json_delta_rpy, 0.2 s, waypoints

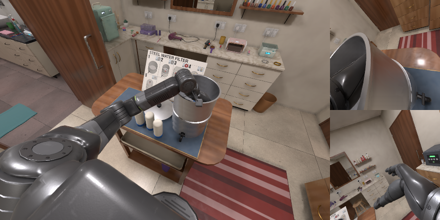R 282 -369 1372, 75 60 -30, 67 -67 32, 96, tips 15 -12 123, 21 106 124, 4 106 125, -13 107 122, -28 104 102. L 505 119 990, -2 2 -100, -71 71 3, 29, tips 15 -25 124, 24 -68 125, 7 -69 126, -10 -43 56, -22 -42 51. Base. Head 30 48. Camera 59 71 1472, 58 32 -75, 50 -87 2

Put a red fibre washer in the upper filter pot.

{"right": {"position": {"x": 0.0, "y": -0.1, "z": 0.3}, "thumb": {"thumb_x": -0.1, "thumb_y": 0.0, "thumb_z": 0.0}, "index": {"index_x": 0.0, "index_y": -0.1, "index_z": 0.0}, "ring": {"ring_x": 0.0, "ring_y": -0.1, "ring_z": 0.0}}, "left": {"position": {"x": -0.3, "y": 0.3, "z": 11.3}, "grip": 0.35, "thumb": {"thumb_x": 0.0, "thumb_y": 3.0, "thumb_z": 0.0}, "index": {"index_x": 0.0, "index_y": -2.3, "index_z": 0.0}, "middle": {"middle_x": 0.0, "middle_y": -2.2, "middle_z": 0.0}, "ring": {"ring_x": -0.1, "ring_y": -0.3, "ring_z": -0.1}, "little": {"little_x": 0.7, "little_y": 0.8, "little_z": 0.8}}, "base": {"forward": -0.2, "left": -0.1, "turn_left": 0.0}}
